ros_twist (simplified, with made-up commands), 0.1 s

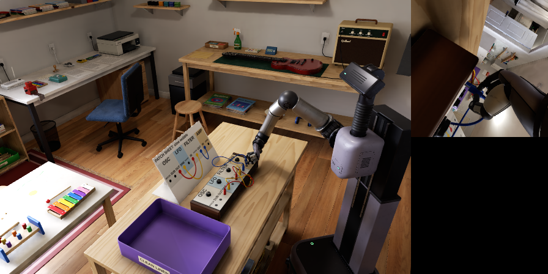R 500 -228 87, 92 17 -36, -15 99 7, 2, tips 15 27 90, 16 45 91, 6 38 52, -9 36 47. Base. Camera 911 1057 1068, -14 -84 -52, -98 18 -4

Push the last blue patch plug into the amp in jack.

twist: {linear: {x: 0.000, y: 0.000, z: 0.000}, angular: {x: 0.00, y: 0.00, z: 0.00}}
gripper: {position: 0.000}
thumb: {thumb_x: 0.003, thumb_y: 0.010, thumb_z: 0.000}
index: {index_x: 0.000, index_y: 0.000, index_z: 0.000}
middle: {middle_x: 0.000, middle_y: 0.000, middle_z: 0.000}
ring: {ring_x: 0.000, ring_y: 0.010, ring_z: 0.001}
cmd_vel: {linear: {x: 0.000, y: 0.000}, angular: {z: 0.00}}
